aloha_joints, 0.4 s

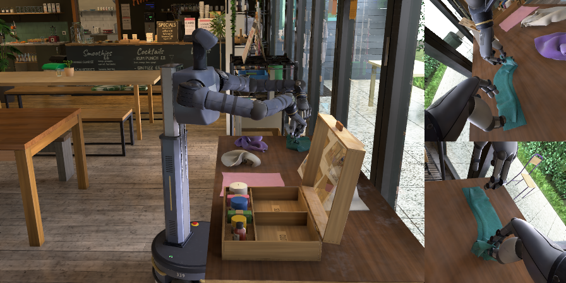R joints 77 -7 -86 68 62 -69 36, 524 184 76, -15 -13 -98, 73 66 -20, 2, tips 16 34 125, 26 50 126, 7 52 126, -10 43 56, -22 42 51. L joints 56 66 -52 83 107 -74 -59, 532 370 112, 0 0 -100, -37 93 0, 50, tips 15 -14 125, 24 -79 125, 6 -80 126, -10 -40 66, -21 -39 60. Torso joints 683. Base. Camera 790 -2060 743, -30 91 -30, 95 31 -2
[0.973, 1.147, -0.909, 1.447, 1.874, -1.291, -1.032, 0.53, 0.015, -0.014, 0.125, 0.024, -0.079, 0.125, 0.006, -0.080, 0.126, -0.010, -0.040, 0.066, -0.021, -0.039, 0.060, 1.347, -0.125, -1.508, 1.189, 1.080, -1.201, 0.621, 0.02, 0.016, 0.034, 0.125, 0.026, 0.050, 0.126, 0.007, 0.052, 0.126, -0.010, 0.043, 0.056, -0.022, 0.042, 0.051, 0.683, 0.000, 0.000, 0.000]

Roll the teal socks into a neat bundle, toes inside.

[1.036, 1.010, -0.930, 1.382, 1.815, -1.334, -1.031, 0.52, 0.015, -0.014, 0.125, 0.024, -0.079, 0.125, 0.006, -0.079, 0.126, -0.010, -0.040, 0.066, -0.021, -0.040, 0.060, 1.354, -0.017, -1.516, 1.278, 1.081, -1.213, 0.682, 0.00, 0.018, 0.060, 0.116, 0.021, 0.039, 0.121, 0.005, 0.040, 0.120, -0.010, 0.043, 0.056, -0.021, 0.041, 0.051, 0.684, 0.000, 0.000, 0.073]
